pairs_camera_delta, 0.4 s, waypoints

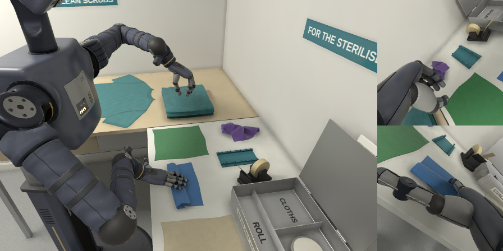R -113 258 1013, 12 81 58, 97 -22 12, 96, tips 123 11 37, 27 144 96, 5 156 100, -18 145 96, -40 123 85. L -22 -143 1088, 1 83 56, -100 -4 9, 17, tips 15 -31 124, 21 -62 125, 4 -63 125, -13 -63 121, -27 -65 109. Base. Camera 1611, -1 -83 -56

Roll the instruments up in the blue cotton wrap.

R: position x=-29 y=+1 z=+0 rotation rx=-0.3 ry=+2.4 rz=+2.1 thumb thumb_x=+0 thumb_y=+0 thumb_z=+0 index index_x=+0 index_y=+0 index_z=+0 middle middle_x=+0 middle_y=+2 middle_z=-3 ring ring_x=+0 ring_y=+0 ring_z=+1 little little_x=+0 little_y=-1 little_z=+1 | L: position x=+0 y=+0 z=+0 grip=-1 thumb thumb_x=+0 thumb_y=-1 thumb_z=+0 index index_x=+0 index_y=+0 index_z=+0 middle middle_x=+0 middle_y=+1 middle_z=+0 ring ring_x=+0 ring_y=+0 ring_z=+0 little little_x=+0 little_y=+1 little_z=+0 | base forward=+0 left=+0 turn_left=+0.0
